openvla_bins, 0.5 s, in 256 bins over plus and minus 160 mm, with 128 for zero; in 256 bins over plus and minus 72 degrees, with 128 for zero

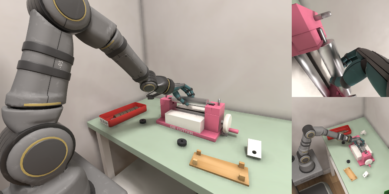R 188 14 594, 67 73 16, 57 -64 51, 29, tips 12 17 104, 17 58 105, 3 59 105. Base. Camera 313, -8 -96 -28

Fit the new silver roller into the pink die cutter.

129 138 131 128 128 128 45 128 128 128 128 128 128 128 128 128 128 128 128
